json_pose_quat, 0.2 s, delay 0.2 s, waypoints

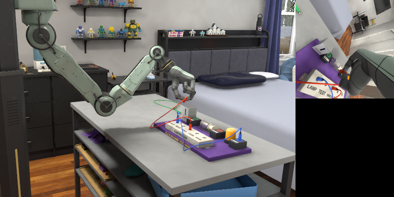R 586 -391 157, -27 -45 -86, 88 -46 -3, 0, tips 23 42 129, 26 66 131, 8 54 76, -14 52 67. Base. Camera -614 -1278 536, 70 67 -24, 69 -72 2
{"arm": {"position": [0.586, -0.391, 0.157], "rotation": [0.125, 0.822, 0.502, -0.238], "gripper": 0.000, "thumb": [0.023, 0.042, 0.129], "index": [0.026, 0.066, 0.131], "middle": [0.008, 0.054, 0.076], "ring": [-0.014, 0.052, 0.067]}, "base": [0.000, 0.000, 0.000]}

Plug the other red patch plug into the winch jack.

{"arm": {"position": [0.563, -0.483, 0.157], "rotation": [0.187, 0.796, 0.468, -0.335], "thumb": [0.026, 0.056, 0.121], "index": [0.027, 0.053, 0.123], "ring": [-0.014, 0.051, 0.067]}}
